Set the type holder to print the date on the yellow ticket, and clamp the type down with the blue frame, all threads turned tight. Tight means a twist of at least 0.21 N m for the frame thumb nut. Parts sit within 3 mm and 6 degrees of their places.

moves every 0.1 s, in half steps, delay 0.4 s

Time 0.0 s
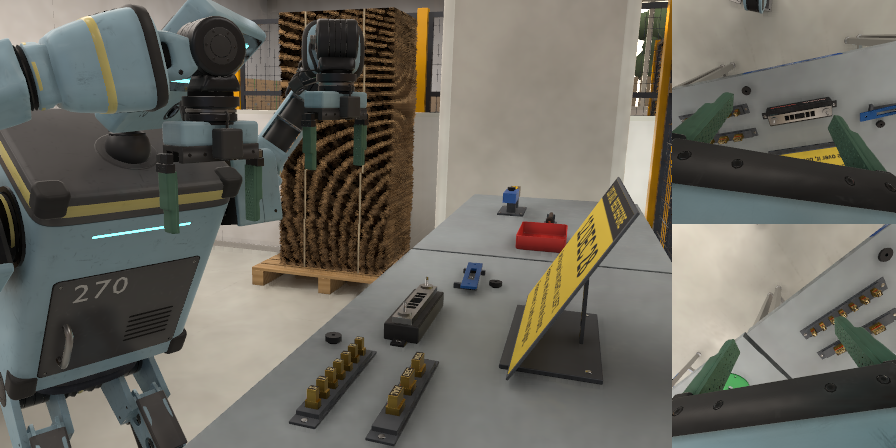C511 R463540443500600500571500570110e397503407 L500529525500600500571500570110e491490600

hold
B500501501
B500503502
B499506503
B499510505
B499513508
B499516510
B498518511
B498521513
B498524514
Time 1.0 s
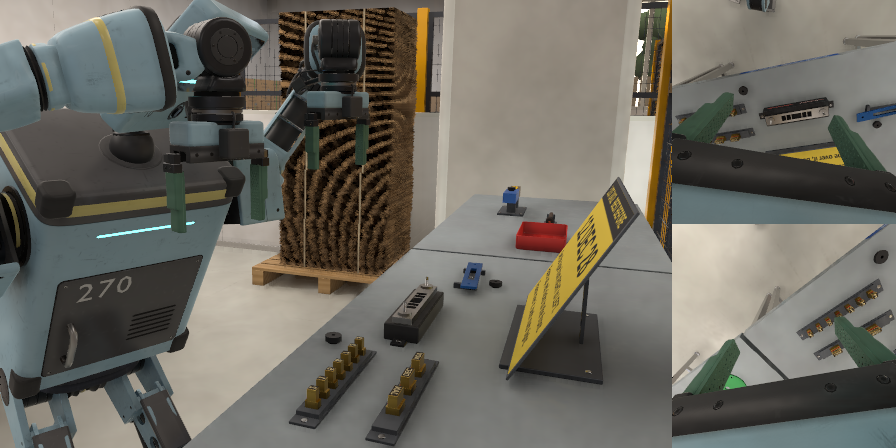C511 R465540445500600501571500571110e399503409 L502529528500600500570500571110e492490603

B498526516
B497528517
B497531518
B497533519
B497534521
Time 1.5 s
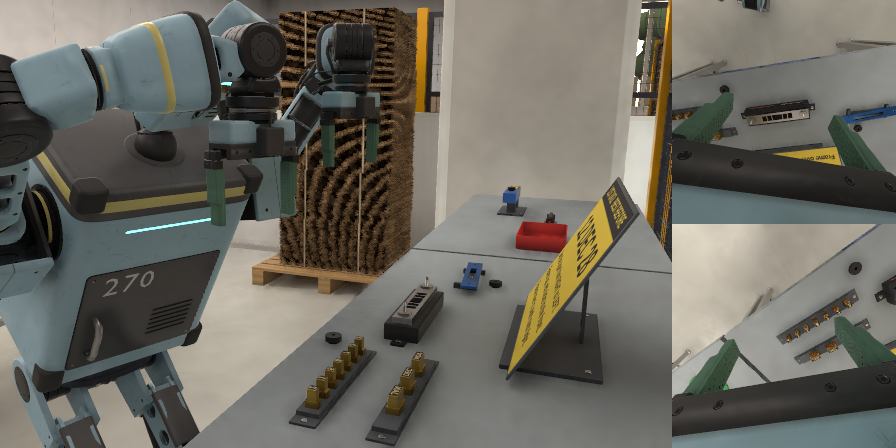C511 R474540455500600501568500574110e411503418 L507529540500600500568500574110e495490615

B496535522
B496537522
B496538522
B496538523
B496538524
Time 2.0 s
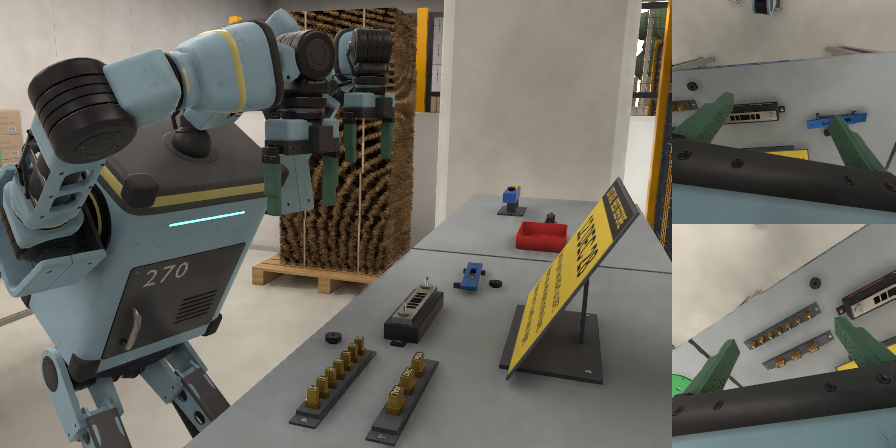C511 R491540477500600500562500579110e430503433 L518529563500600500562500579110e499490636

B496539524
B496539523
B496539523
B496538523
B497537522
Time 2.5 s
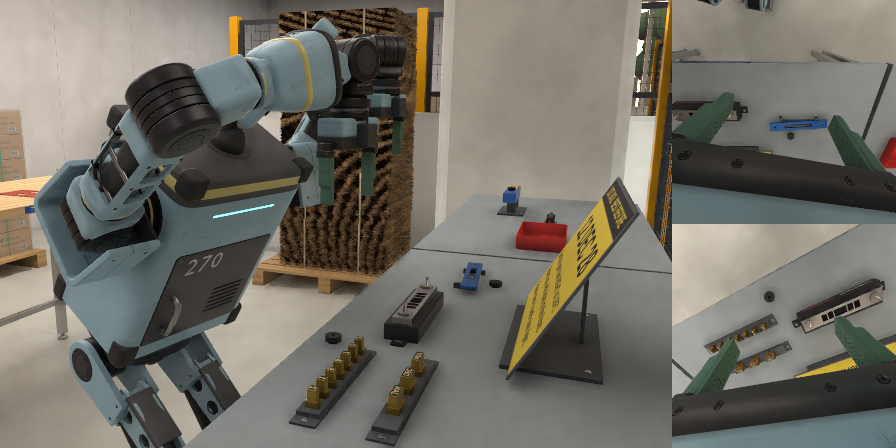C511 R506540499500600500556500583110e451503453 L526529587500600500555500583110e502490661

B497536522
B497535521
B496533520
B497531519
B497529518
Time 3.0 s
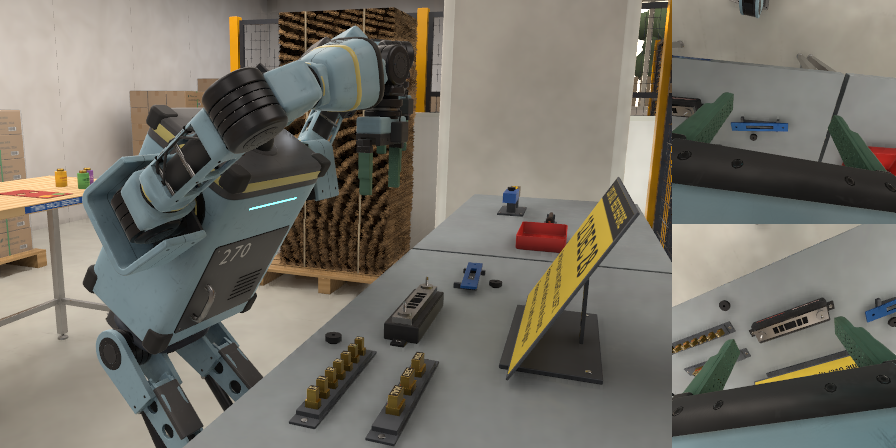C511 R522540529500600500547500588110e470503475 L534529618500600500547500588110e503490687

B497527516
B498525515
B498523514
B498520512
B499517510
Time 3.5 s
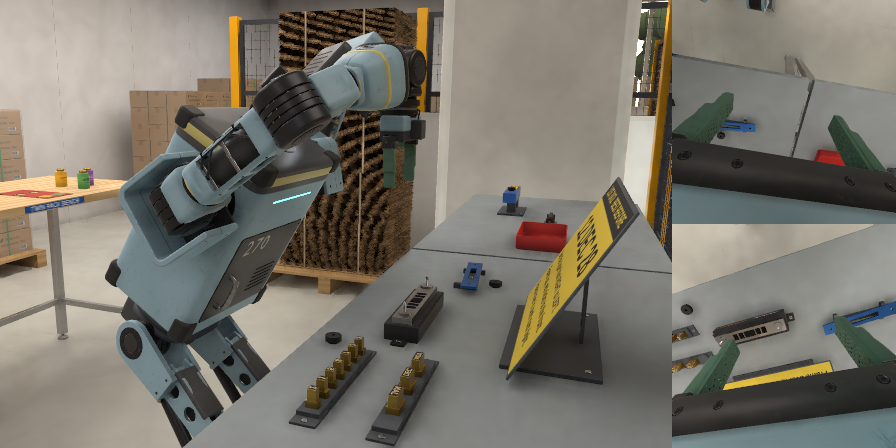C511 R533540552500600500540500591110e485503495 L538529643500600500540500592110e501490709

B499514508
B499511506
B499508505
B500505503
hold
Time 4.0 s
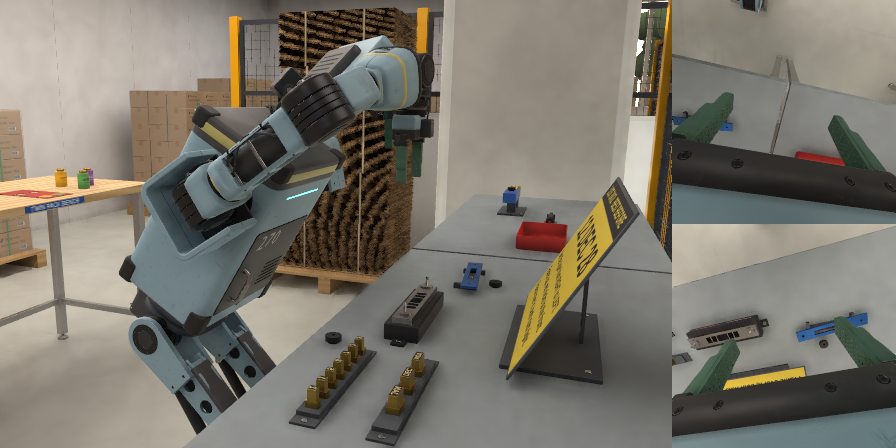C511 R539540569500600500536500593110e494503509 L539529659500600500536500593110e500490723

hold
hold
hold
hold
hold
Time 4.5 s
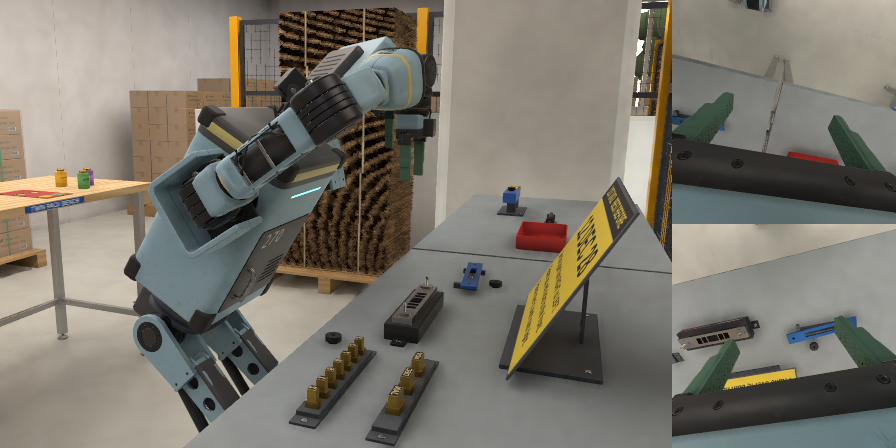C511 R541540574500600500534500594110e497503513 L540529664500600500534500594110e499490728

hold
R499500496500500500460
R494504485500506500460
R489510466500512500460
R479518437500520500460
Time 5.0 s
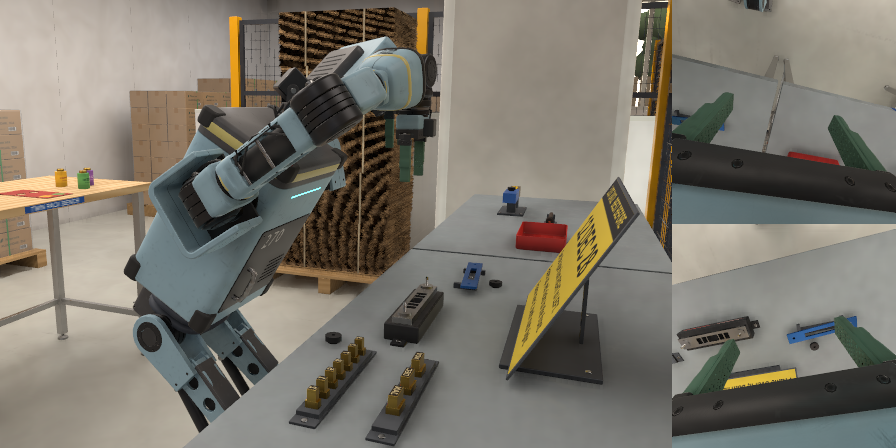C511 R541540573500600500534500594110e497503513 L540529664500600500534500594110e499490727

R473522414500528500460
R468526401500534500464e439518425
R467528399500534500500e431520427
R465526400500534500500e431524433
R465526400498534501500e432528439
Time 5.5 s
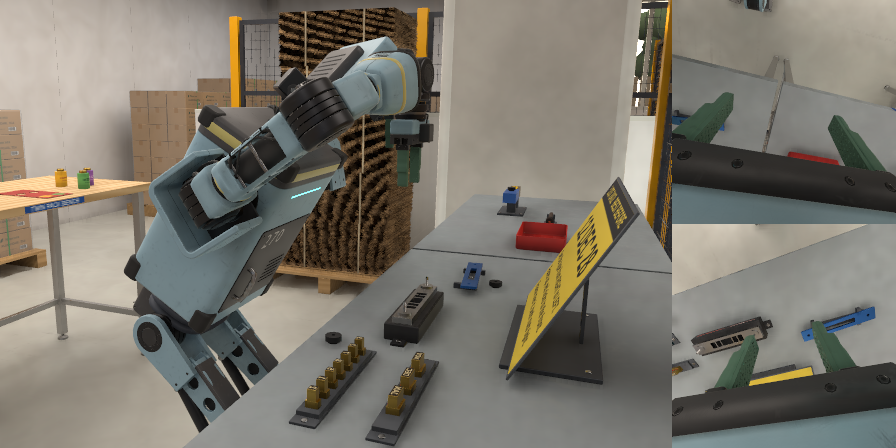C511 R538542566500600500543500590063e493505506 L540529664500600500534500594110e499490727

R467526399498534501500e429532444
R467528397501534502500e429534450
R467526399501534502500
R467526399500536500500
R465528400498536501500
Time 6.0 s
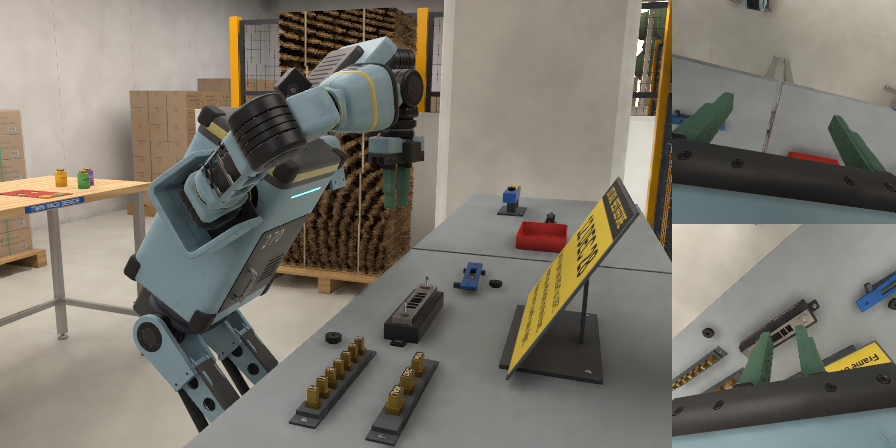C511 R529550536500600500571500570027e475512487 L540529664500600500534500594110e499490728

R467528399498534501500e433536474
R467528399500534500500e435534480
R467526399500534500500e438536483
R467526397498534501500e443532488
R467528399498534501500
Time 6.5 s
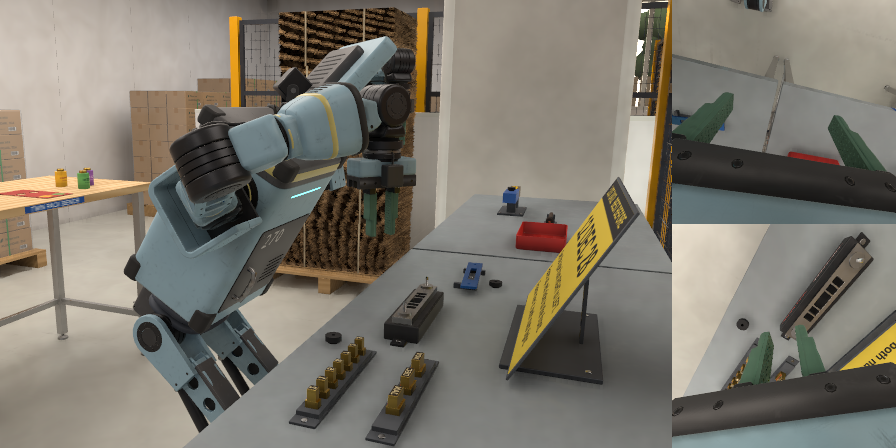C511 R520557510500600500589500545027e455523475 L540529664500600500534500594110e499490728

R467526399498534501500
R467526399500534500500
R467528399500534500500
R467528399498534501500
R468530401498534501500
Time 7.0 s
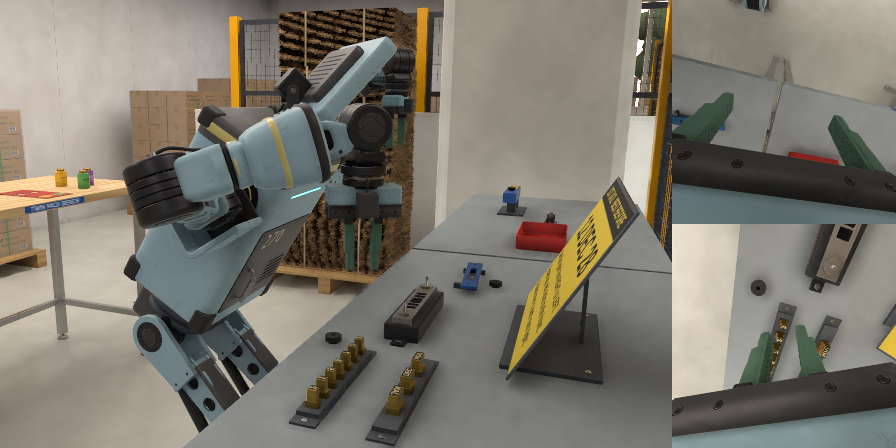C511 R511565480500600500599500511027e439532470 L540529664500600500534500594110e499490728

R468534403498534499500
R474546416498530499500
R480556433500522500500
R489554457500514500500
R495540483
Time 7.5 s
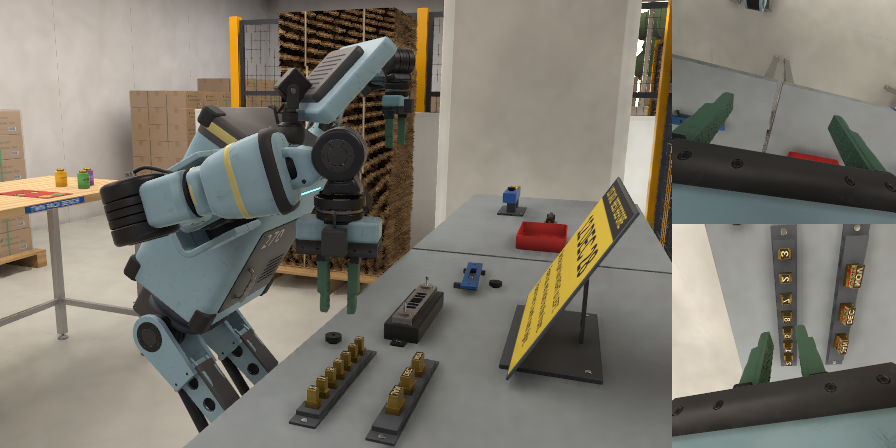C511 R502572455500600501598501482027e430539470 L540529664500600500534500594110e499490727

R499520496
R500506500
hold
hold
R502514499
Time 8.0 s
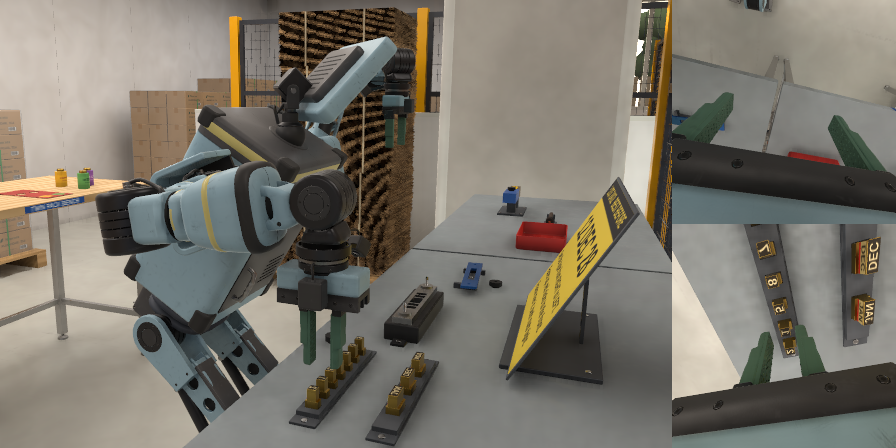C511 R498585439500600501593500464027e428543470 L540529664500600500534500594110e499490727

R501526498
R499532498
R499530498
R500518500
hold
hold
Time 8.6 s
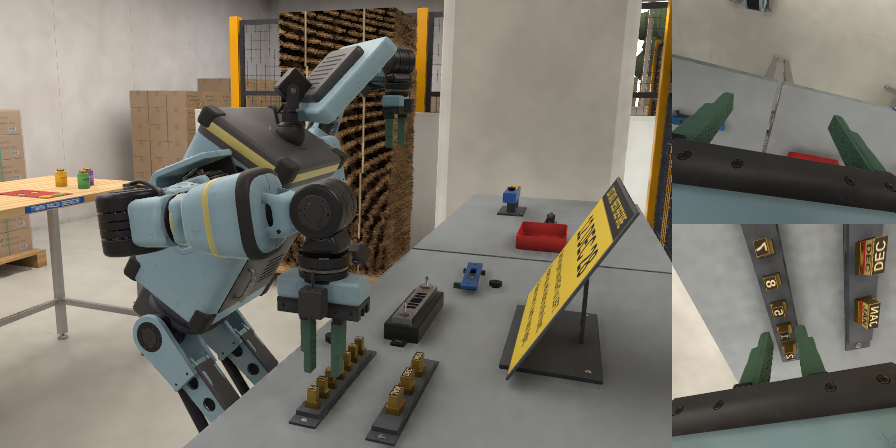C511 R498589439500600500593500464027e427544470 L540529664500600500534500594110e499490727

R500500500500500500480
hold
hold
hold
hold
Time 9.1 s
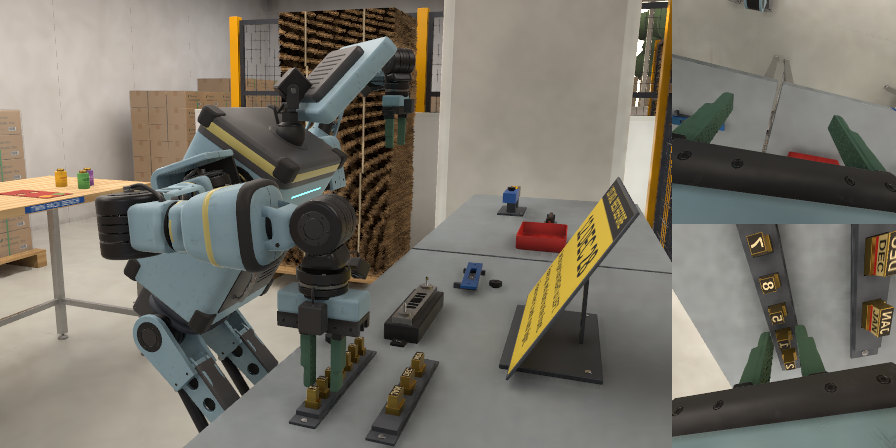C511 R498593439500600500593500464027e427544470 L540529664500600500534500594110e499490727

R500500500500500500496
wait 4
R500482500e502490501
R500462500e503486503
R503436505e508484500
R508418514e513480501
R523426541
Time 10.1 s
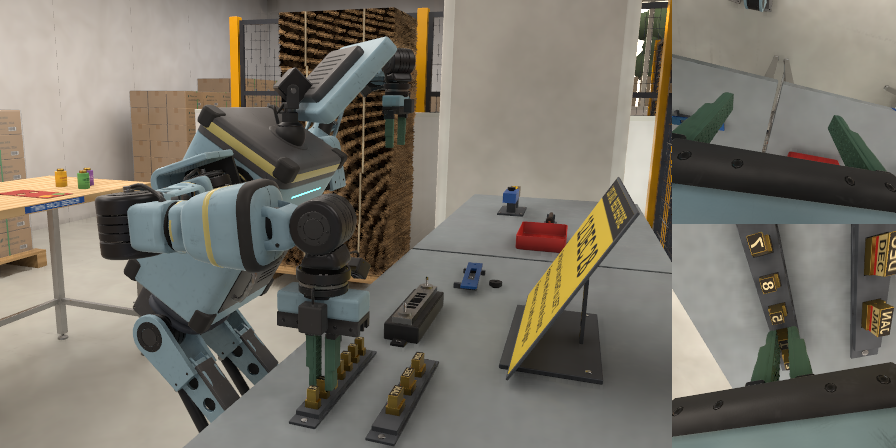C511 R497593439500600500593500464011e427544470 L540529664500600500534500594110e499490727

R537450569
R546476587
R552490594500500500500
R554500595
R555500597e538478502
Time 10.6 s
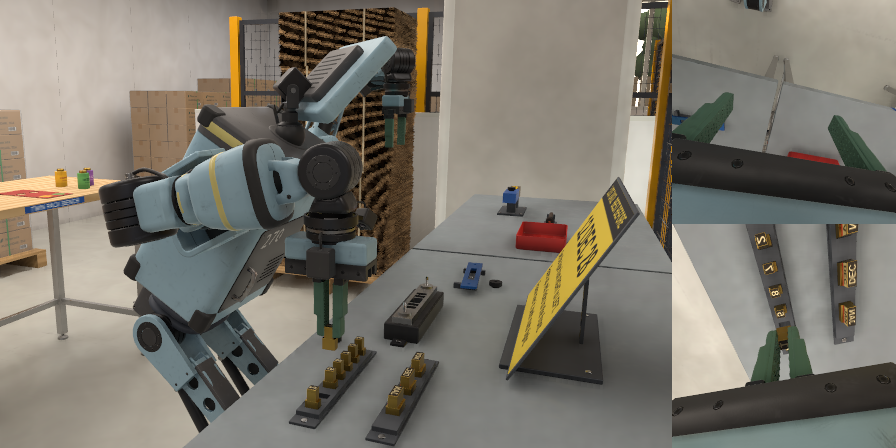C511 R500576443500600500593500464011e430540470 L540529664500600500534500594110e499490727

R553500600e545472505
R553498598
R553500598
R553500598
R555500597e564474516
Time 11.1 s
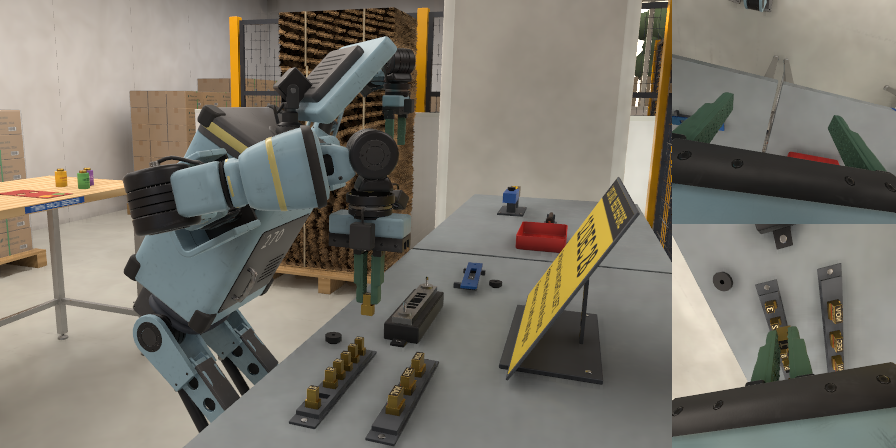C511 R515573471500600499593500464011e438535470 L540529664500600500534500594110e499490727

R551504592e568472521
R541512576
R529520554
R515528527
R506532507
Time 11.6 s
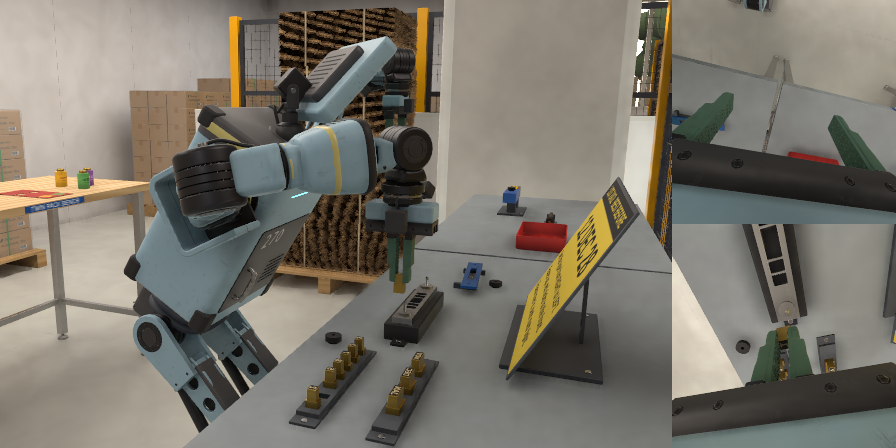C511 R528573496500600500593500464011e455529473 L540529664500600500534500594110e499490727

R500528500
R500518500
R500510500
hold
hold
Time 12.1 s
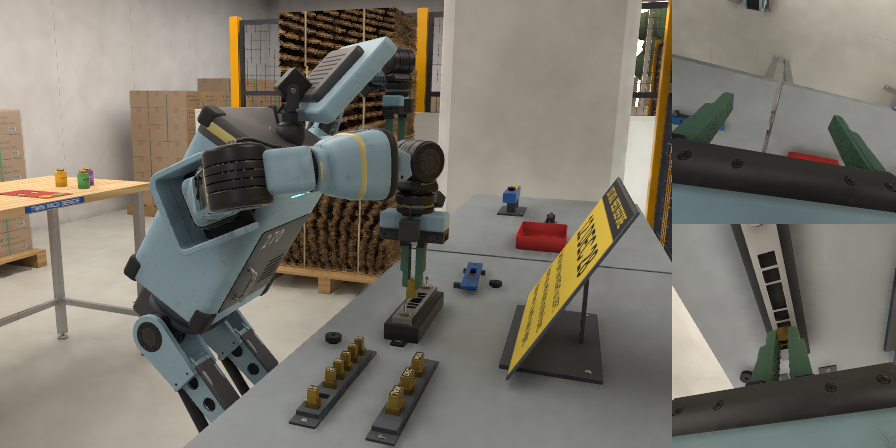C511 R535580508500600500593500464011e465528476 L540529664500600500534500594110e499490727

hold
R499504498
R499510496
R499514498
R500514500
R498514501
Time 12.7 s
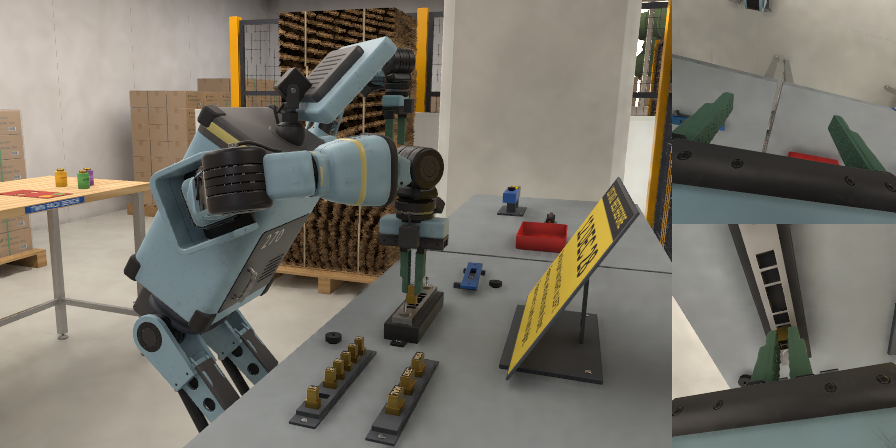C511 R535582508500600500593500464011e465529475 L540529664500600500534500594110e499490727

R500516500
R500510500
hold
hold
R500502500500500500516
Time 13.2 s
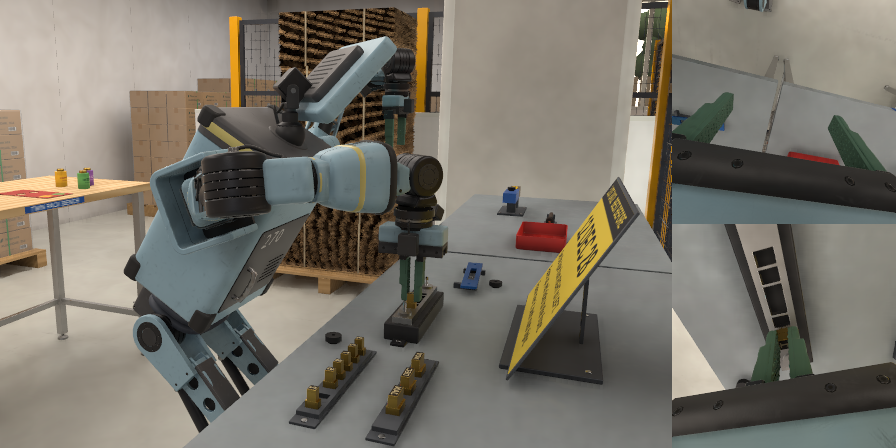C511 R534586508500600500593500464011e464531475 L540529664500600500534500594110e499490727

hold
hold
hold
R500492500
R499478498
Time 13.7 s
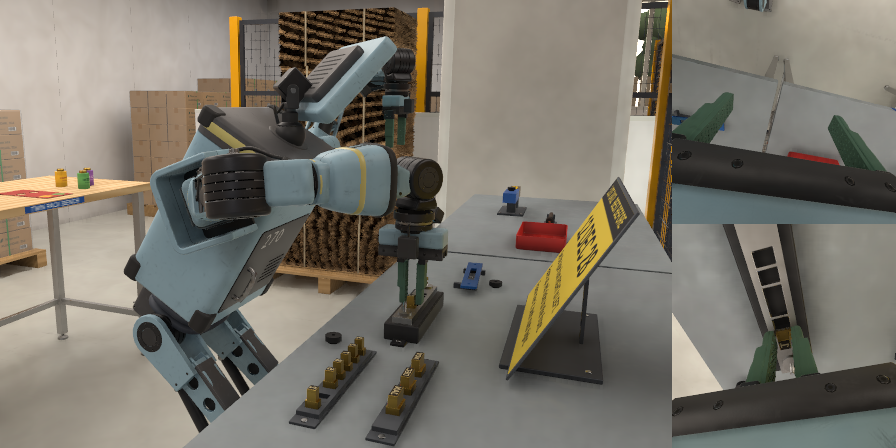C511 R535587508500600500593500464025e465531475 L540529664500600500534500594110e499490727

R493470489
R483468474
R468474450e456494489
R455486431
R448496421
R445500417
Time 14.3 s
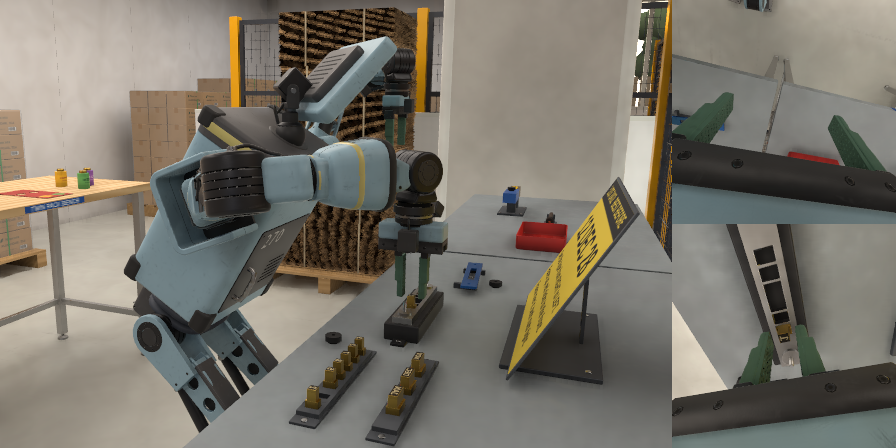C511 R534583507500600500593500464027e464530475 L540529664500600500534500594110e499490727

R445502417
R445502417
R449508423
R454520427
R464528443
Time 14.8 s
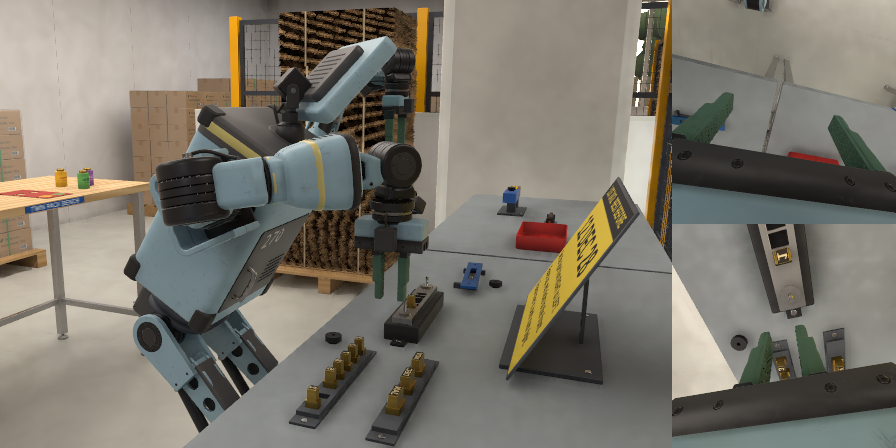C511 R522579488500600500593500464027e447533471 L540529664500600500534500594110e499490728

R479528468
R493522487
hold
hold
hold
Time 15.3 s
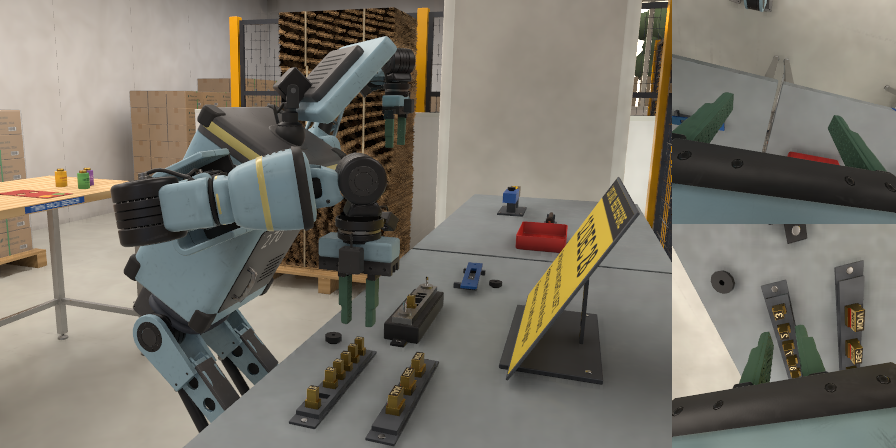C511 R510582470500600500593500464027e433540469 L540529664500600500534500594110e499490728

R501512502
R501526502
R500532500
R500530500
R500518500
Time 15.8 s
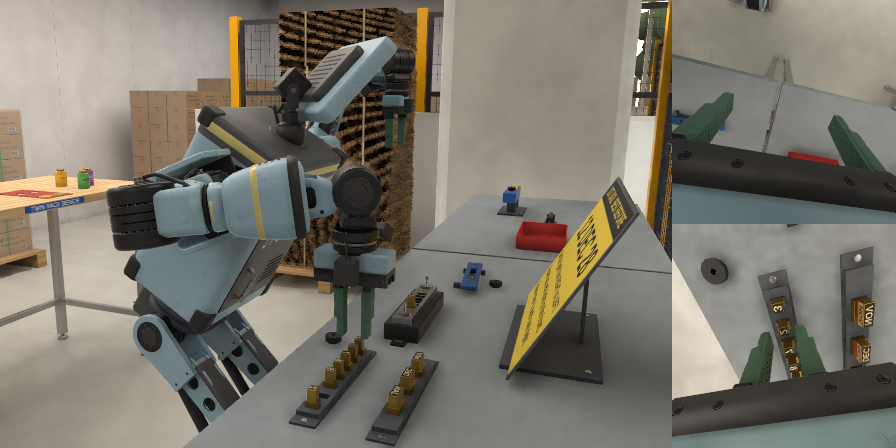C511 R508586467500600500593500464027e432541469 L540529664500600500534500594110e499490727

R500506500
hold
R500500500500500500480
hold
hold
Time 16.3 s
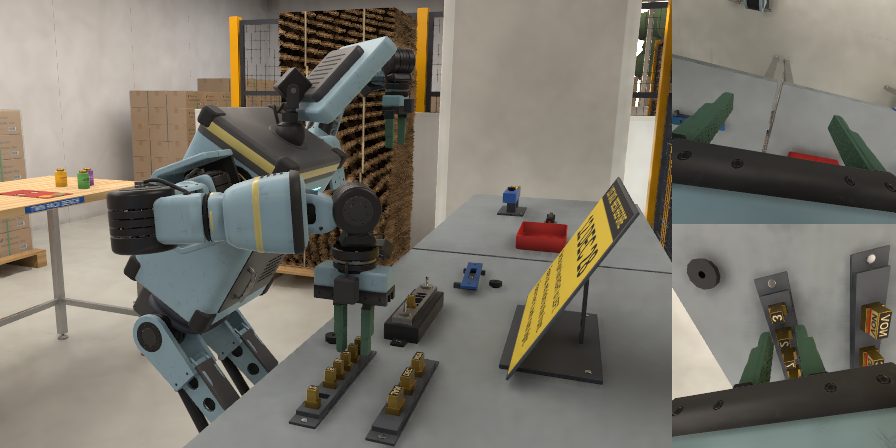C511 R508593467500600500593500464027e431543469 L540529664500600500534500594110e499490727

hold
hold
R500500500500500500496
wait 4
R500484500
R500462500e501486502
R503434505e507476502
R508418514
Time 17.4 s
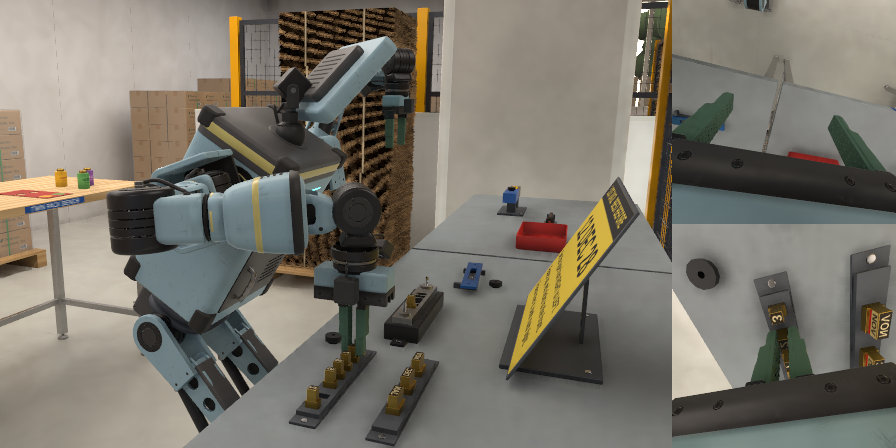C511 R508593467500600500593500464011e431543469 L540529664500600500534500594110e499490727

R522428538
R539448562
R551474582
R557490590
R559498592e567470511
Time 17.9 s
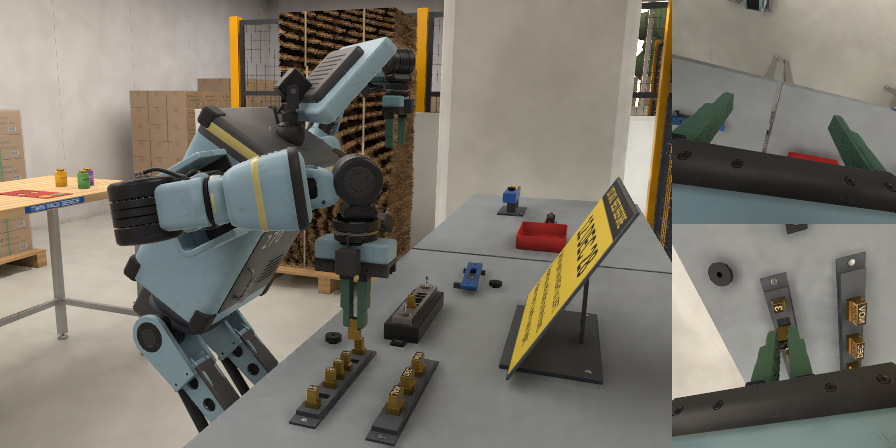C511 R509580468500600500593500464011e433539469 L540529664500600500534500594110e499490727

R560500594e571466517
R560500594
R556504589
R546512573
R532522551
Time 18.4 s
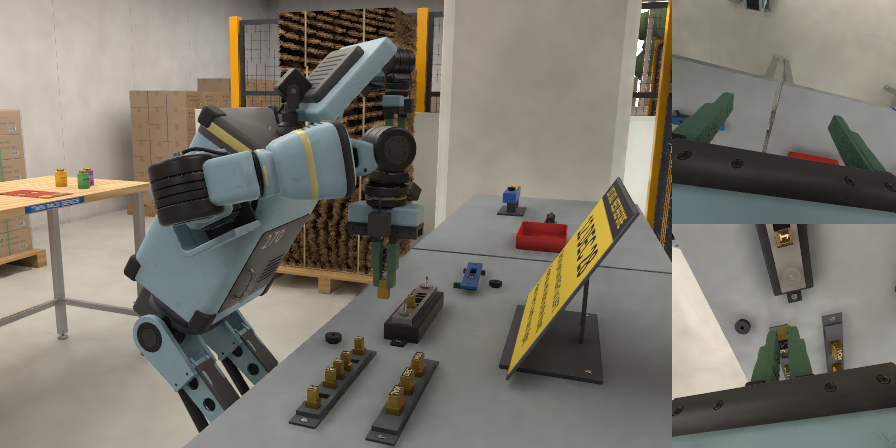C511 R523573490500600500593500464011e449531471 L540529664500600500534500594110e499490727

R515528525
R503532503
R499526496
R499520496e498502499
R499510498
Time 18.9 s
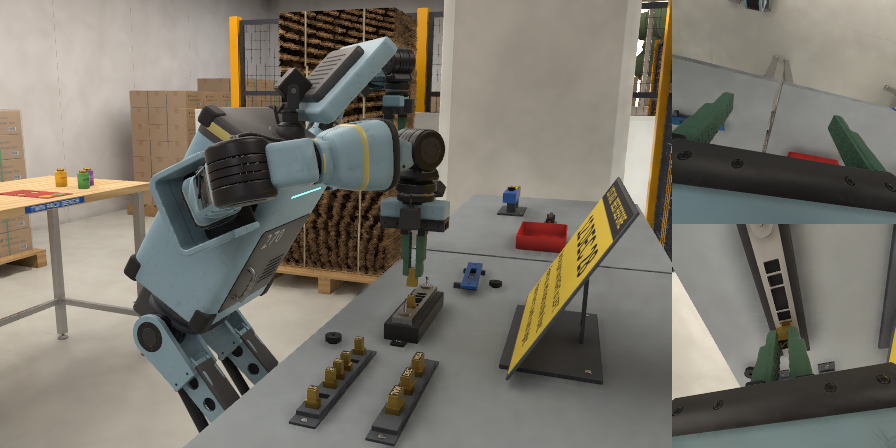C511 R536575511500600500593500464011e467526477 L540529664500600500534500594110e499490727

hold
hold
R498506501
R498512501
R500516500
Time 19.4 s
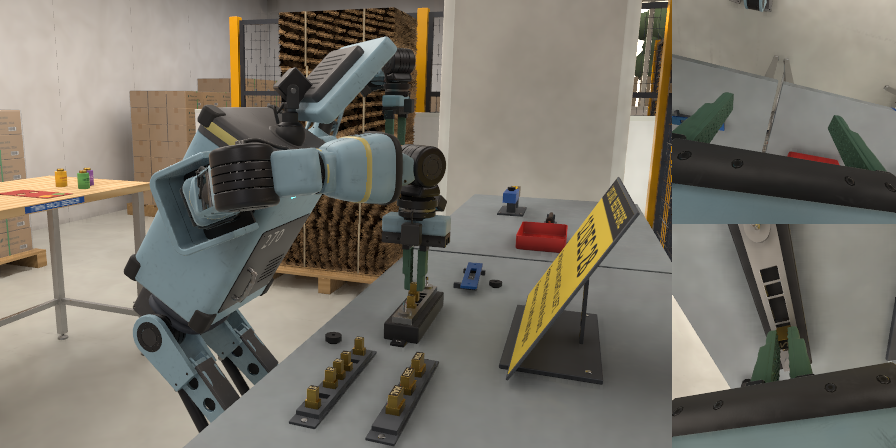C511 R536582511500600500593500464011e467528477 L540529664500600500534500594110e499490727

R500516500
R500514500
R500512500
R500508500
hold
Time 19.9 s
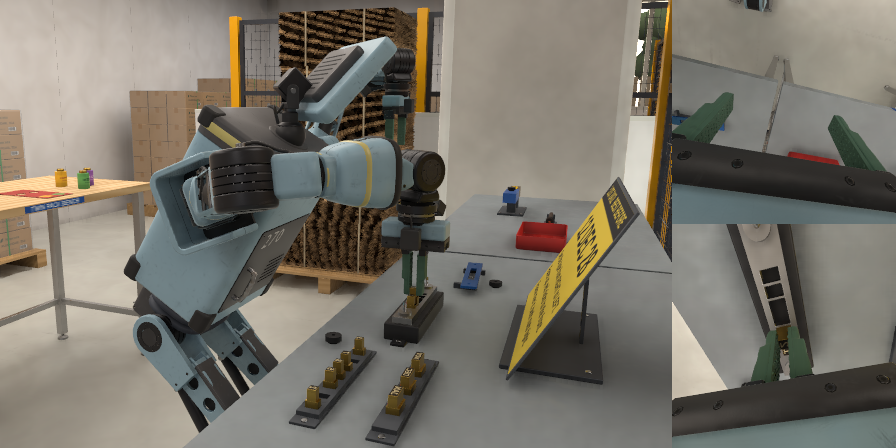C511 R536584512500600500593500464011e467529476 L540529664500600500534500594110e499490727

hold
R500502500500500500516
hold
hold
hold
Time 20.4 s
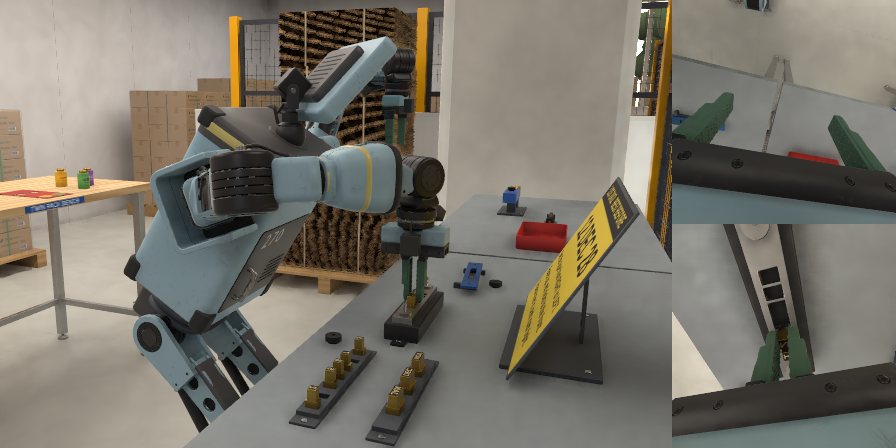C511 R536586511500600500593500464011e467530476 L540529664500600500534500594110e499490727

R499492498
R499476498
R497466482
R495468456
R489476426
R485490405e455506485
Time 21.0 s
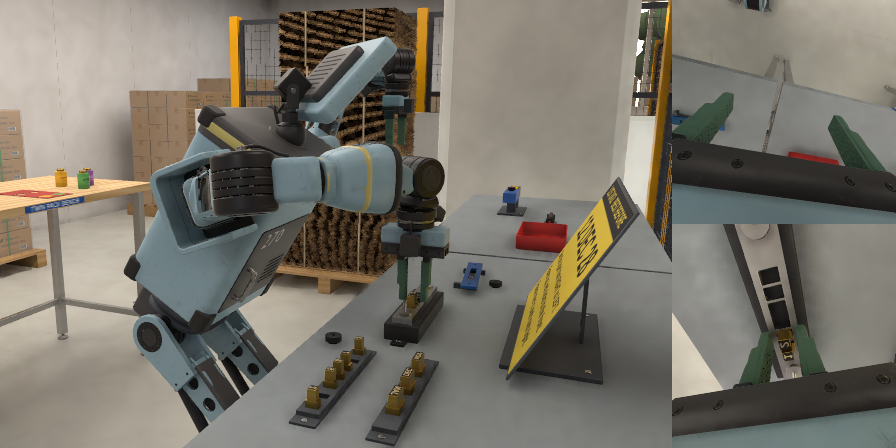C511 R536586511500600500593500464027e467530476 L540529664500600500534500594110e499490727

R484498393e457508486
R484500391e464512489
R482500393e471512491
R484500393e478510494
R484500393e484506496
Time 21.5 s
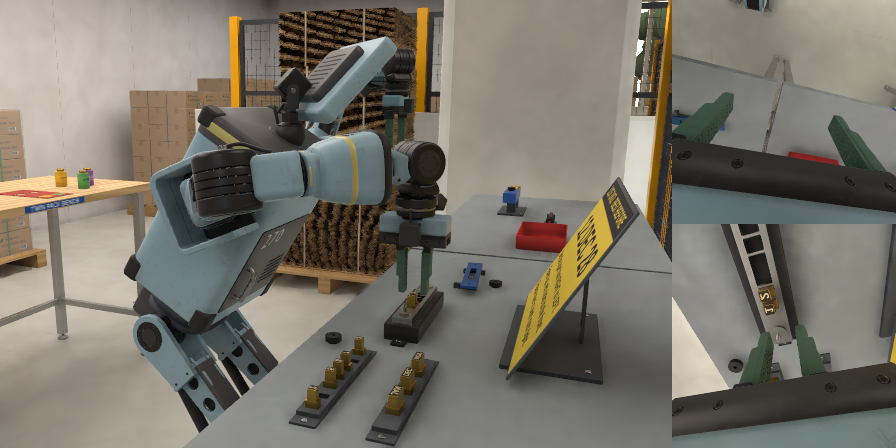C511 R534579500500600500593500464027e460530474 L540529664500600500534500594110e499490727

R482502393
R485506396
R486516400
R490526422
R495530456
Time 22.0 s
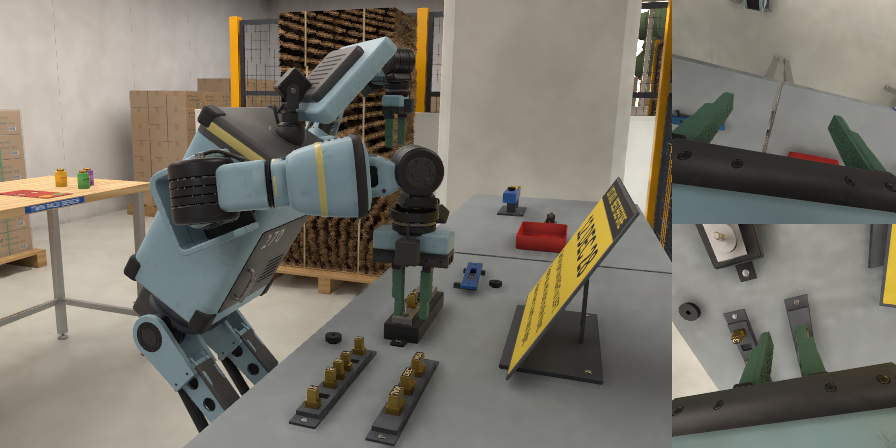C511 R530579470500600500593500464027e453533471 L540529664500600500534500594110e499490727

R499526482
R500512494
hold
hold
R500514500
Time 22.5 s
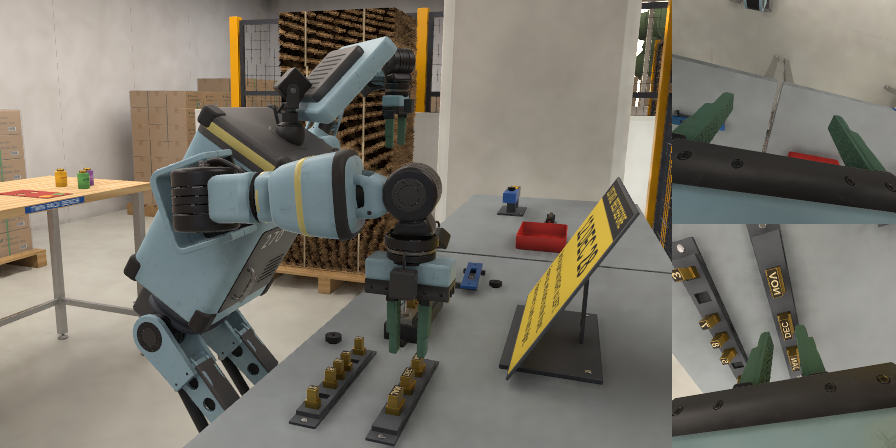C511 R526584444500600500593500464027e454536471 L540529664500600500534500594110e499490727

R500526500
R500532500
R502530501
R501518502
R500506500
